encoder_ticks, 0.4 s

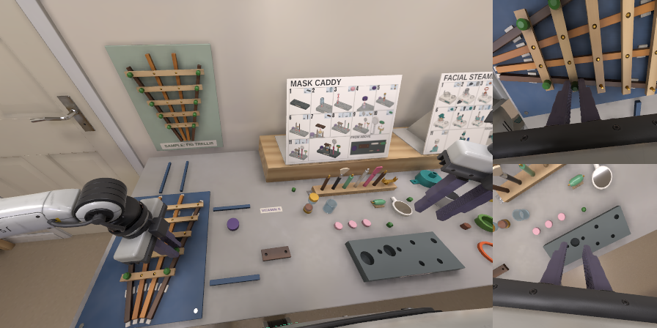R joints 75 103 -64 122 98 -97 -121, 289 -462 198, 1 0 -100, -62 -79 0, 30. L joints 83 56 -102 128 -102 70 -22, 333 171 45, -1 -16 -99, 100 -9 1, 14. Torso joints 351. Base. Head -7 45. Camera 150 -10 543, 70 -9 -71, -13 -99 0
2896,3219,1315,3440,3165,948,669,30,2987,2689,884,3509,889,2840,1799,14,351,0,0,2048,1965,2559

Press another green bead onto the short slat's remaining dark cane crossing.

2896,3217,1316,3438,3165,946,670,30,2977,2684,878,3501,879,2832,1799,0,350,0,0,2048,1965,2559
